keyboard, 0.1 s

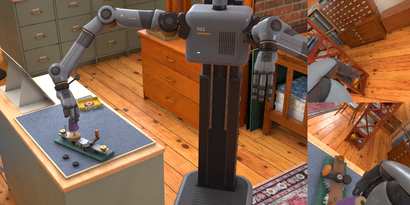R -395 940 1709, -2 100 0, 46 1 -89, 25, tips 17 25 123, 25 66 124, 6 67 124, -14 43 57. L 352 661 1375, 1 100 0, 28 0 96, 96, tips 17 13 122, 29 -106 123, 6 -107 125, -18 -107 121. Base. Camera 1094, -1 45 89, 100 3 0

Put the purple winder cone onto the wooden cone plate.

R> f2 x15
